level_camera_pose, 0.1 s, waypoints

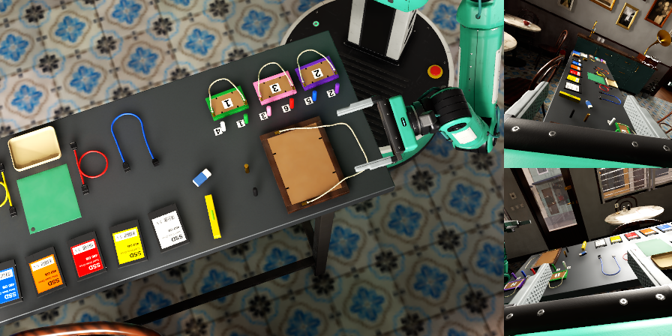R -440 1577 1015, 35 7 -94, -94 8 -34, 110. L 125 1553 612, -96 7 -27, -28 -21 94, 110. Camera 2649, -5 94 34, 100 5 0
R390894504535507406406508466110 L531888403404507473472479594110

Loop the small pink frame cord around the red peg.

hold
